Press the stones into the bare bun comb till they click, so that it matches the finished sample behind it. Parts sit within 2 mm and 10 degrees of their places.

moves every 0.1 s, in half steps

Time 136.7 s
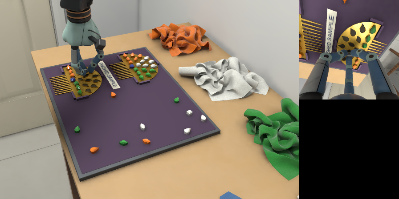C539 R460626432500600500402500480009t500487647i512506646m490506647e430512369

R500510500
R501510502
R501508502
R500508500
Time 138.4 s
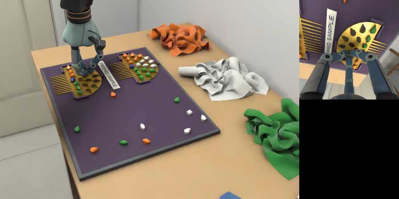C539 R460626432500600500402500480005t500489647i510506646m491505647e430512369

Rt500505500i496498500m504498500
R500500500t500501500i499499500m500500499
R500504500t500499500m499501500
R500506500
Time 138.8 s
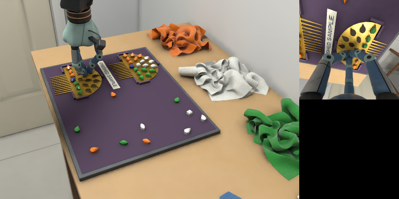C539 R460627432500600500402500480003t500491647i508505646m492505647e430512369

R500510500
R500512500
R500514500
R500518500
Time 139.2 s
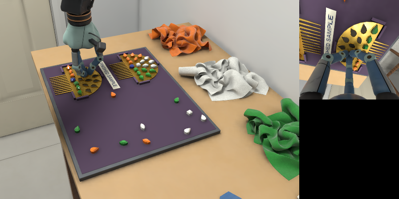C539 R460628432500600500402500480003t500490646i508505646m492505647e431513370

R500520500i500500501
R500522500
R499524498
R499526498
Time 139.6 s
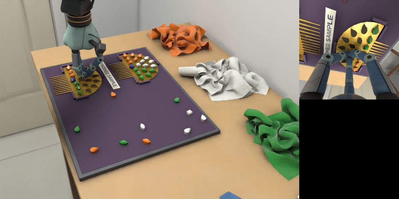C539 R460629432500600501402500480003t500491646i508505646m491505646e431513370

R500526500m500499500
Rt500499501
hold
Ri500501502
R500524500
R500514500
R500502500t500493502i505503502m496501501
R500498500t500493502i506504502m495501501
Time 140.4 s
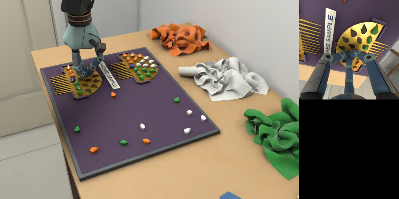C539 R460628432500600500402500480005t500489647i509505647m491506647e431513370

R500496500t500493501i507504501m495502501
R500482500t500499499i503502500m498501500
R501470498500502500500t500498499i503501499m497503500
R514472491500512500500m498502499
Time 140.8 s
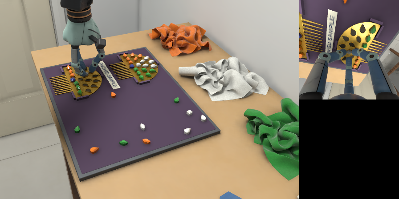C539 R460625432500600500402500481016t500484647i514509648m486507647e430511368

R531480484500526500500
R553488473500542500500
R570496464500556500500
R581500458500566500500
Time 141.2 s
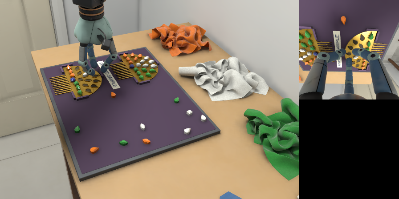C539 R468622428500600500400500505020t500482647i516509647m485509646e435510364

R587500455500570500500
R590500453500572500500i500500499
R588502454500572500500
R588502454499570498500
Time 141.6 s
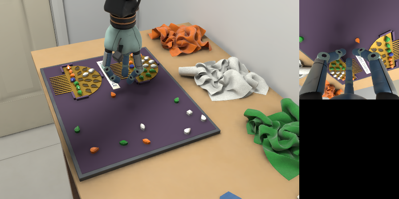C539 R490622416499600501421499562020t500482647i516509646m484509646e444513359

R588500454499572498500
R588500454500572500500
R590502453500572500500
R588500454500572500500
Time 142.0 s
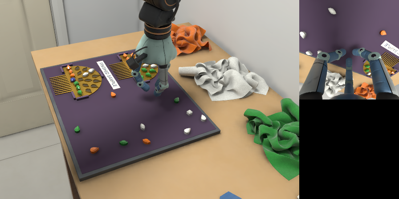C539 R510622406500600501466499594020t500482647i516509646m484509646e453519355

R587500455499570498500
R579502459498564499500
R565504467500552500500
R544504478500536500500
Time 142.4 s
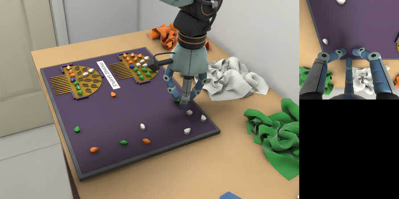C539 R527622397499600500513500599020t500482647i516509646m484509646e461528351

R525502486499520498500
R510502493499510498500
R504500499
hold
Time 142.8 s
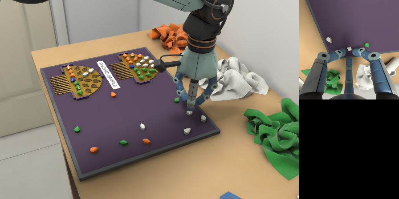C539 R530622395500600500523500597020t500482647i516509646m484509646e463530350

hold
hold
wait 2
R498514501500492500500t500503499i498499499m502499499
R498528501500488500500
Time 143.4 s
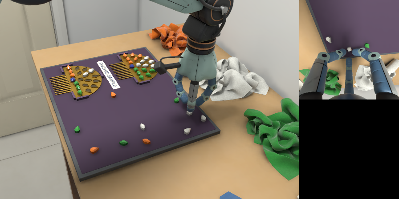C539 R530624395500600500519500598018t500483647i515509646m485508646e463530350

R498532501500492500500i499500500
R498526501i499500500m502499500
R500518500t500501500
R500512500t500499500i500500501m499500501
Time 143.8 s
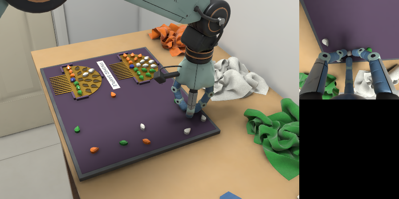C539 R530630395500600500517500598015t500485646i514508646m487507646e463533351

Rm499501501
hold
Rt500504500i496498500m504498500
Ri496497500
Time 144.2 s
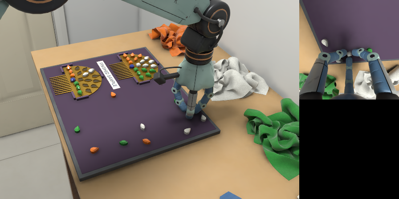C539 R530630395500600500517500598016t500485646i514508647m486508647e463534351

Rt500504500i496497500
Ri495497500m502499500
Rt500502499i497498498m503498498
hold
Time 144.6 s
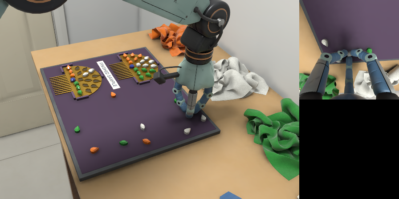C539 R530630395500600500517500598010t500487647i511506647m489506647e463533351

hold
Rm502499499
Ri498499499
hold
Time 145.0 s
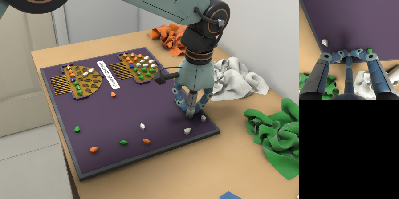C539 R530630395500600500517500598010t500487646i511507646m489506646e463533351

hold
R500494500
R500486500
R496476501
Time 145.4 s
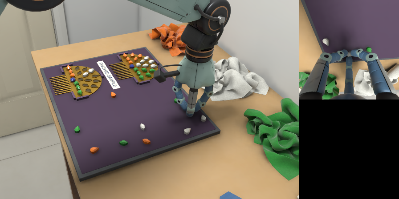C539 R530628395500600500517500598010t500487646i511507646m489506646e463533351

R491470505500502500500
R480472508
R467476514500504500500
R446484523501506502500
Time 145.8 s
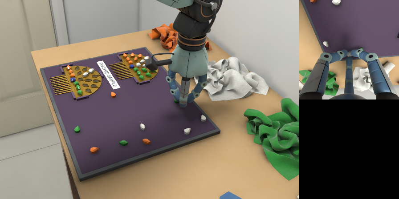C539 R524622398501600500520500598010t500487646i511507646m489506646e460526351

R428494532501508502500
R417500536500508500500
R410500540500508500500
R408500541498510501500
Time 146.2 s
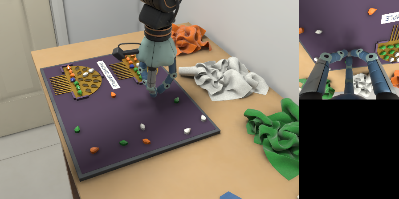C539 R505622406501600500526500597010t500487646i511507646m489506646e452517354

R409500538498510501500
R407500539501510502500
R408498541501510502500
R410500540501508502500
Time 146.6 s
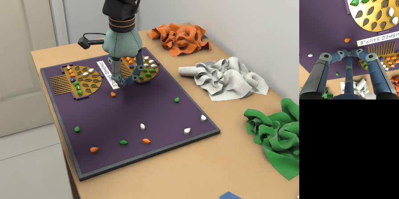C539 R485622415500600500533500594010t500487646i511507646m489506646e442510358

R410500540501508502500
R407500539500510500500
R409500538500510500500
R419508535501508502500
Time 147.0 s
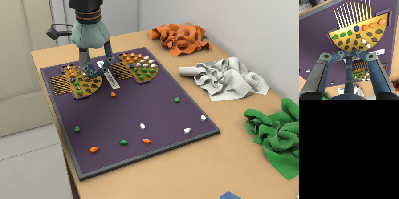C539 R465622424501600500540500592010t500487646i511507646m489506646e433507363

R434516529501506502500
R456520520501504502500
R474516512501504502500
R489510505500502500500i499498499m501498499
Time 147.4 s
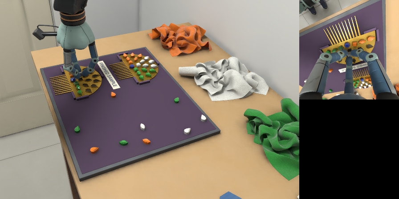C539 R457626427500600500543500590010t500487646i511507646m489506646e429508366

R496504501500500500500
R500500500
hold
hold
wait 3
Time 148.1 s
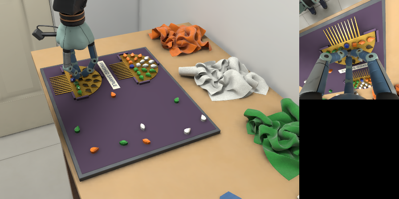C539 R456626428500600500543500590010t500487646i512506646m489506646e429508366

R500506500
R502510499
R502510499
R500508500
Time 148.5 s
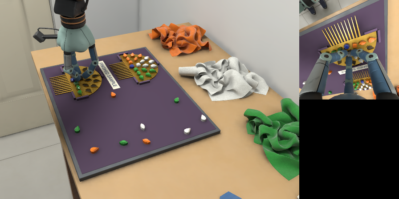C539 R457628428500600500543500590010t500487646i512506646m489506646e430509367

R500506500
R500506500i499499500m501499500
Rt500501500
Rt500499500i501501500m499501500
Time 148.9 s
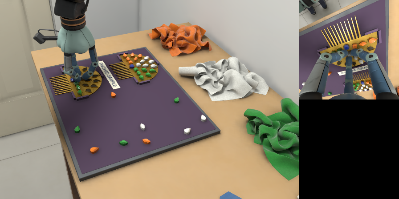C539 R457629428500600500543500590010t500487646i512507647m489506646e430509367

Rt500498500
hold
Rm499500500
Rt500498501
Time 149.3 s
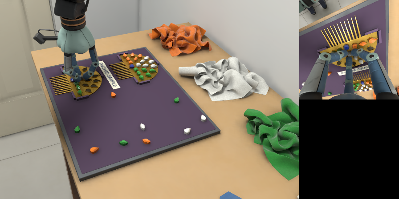C539 R457629428500600500543500590012t500487646i513507647m488507646e430510367

Rt500497501m499500500
R499498498
R499490498
R500484500i496498500m503498500
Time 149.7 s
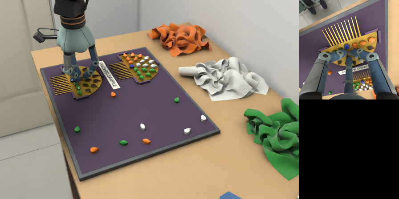C539 R457628427500600500543500590013t500485646i513507647m487507646e430509367

R499488502
R499494502i496498500m504498500
Ri495497500m504498500
Rt500503499i496498498m503499499
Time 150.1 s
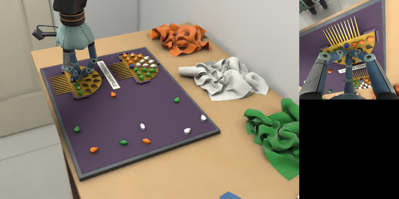C539 R456626428500600500543500590008t500484647i509505647m491505646e429508367

R500504500t500513494i485491490m515492491
R500506500t500505500i501501500m499501500
R500510500
R500512500t500498501i499501500m502500500
